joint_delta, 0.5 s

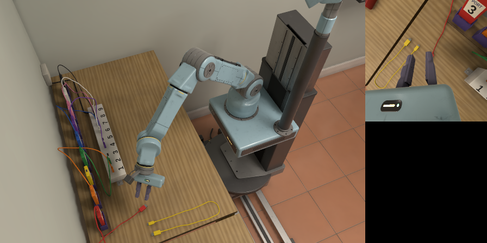R joints -15 41 13 89 34 20 112, 665 318 137, 42 52 -74, 77 -64 0, 24. Torso joints 457. Base. Camera 727 872 1303, -23 -55 -80, -93 38 0

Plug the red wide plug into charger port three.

R325582254311209901616500 B500500500
